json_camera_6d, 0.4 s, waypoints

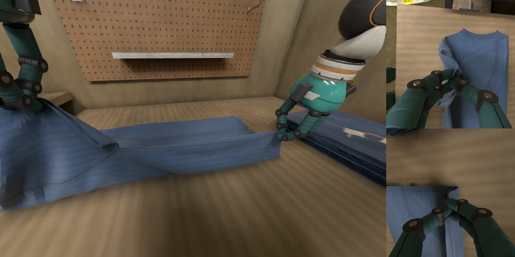R 234 13 331, -6 73 68, 21 67 -71, 0, tips 0 -6 146, 12 0 146, -12 3 147. L -229 -40 172, -26 83 49, -21 -55 81, 0, tips 0 6 146, 12 -4 147, -12 -2 147. Base. Head -12 30. Camera 264, 0 -87 -50
{"right": {"position": [0.234, 0.013, 0.331], "rotation": [0.977, -0.100, 0.190, 0.207, 0.675, -0.708], "gripper": 0.000, "thumb": [0.000, -0.006, 0.146], "index": [0.012, 0.000, 0.146], "middle": [-0.012, 0.003, 0.147]}, "left": {"position": [-0.229, -0.040, 0.172], "rotation": [-0.942, -0.111, -0.316, -0.208, -0.546, 0.812], "gripper": 0.000, "thumb": [0.000, 0.006, 0.146], "index": [0.012, -0.004, 0.147], "middle": [-0.012, -0.002, 0.147]}, "base": [0.000, 0.000, 0.000], "head": [-0.211, 0.522]}

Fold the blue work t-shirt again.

{"right": {"position": [0.230, 0.006, 0.348], "rotation": [0.977, -0.104, 0.188, 0.214, 0.570, -0.793], "gripper": 0.000, "thumb": [0.000, 0.027, 0.122], "index": [0.012, -0.024, 0.130], "middle": [-0.012, -0.025, 0.130]}, "left": {"position": [-0.239, -0.057, 0.219], "rotation": [-0.966, -0.154, -0.210, -0.097, -0.536, 0.839], "gripper": 0.000, "thumb": [0.000, -0.027, 0.122], "index": [0.012, 0.025, 0.130], "middle": [-0.012, 0.025, 0.130]}, "base": [0.000, 0.000, 0.000], "head": [-0.211, 0.522]}
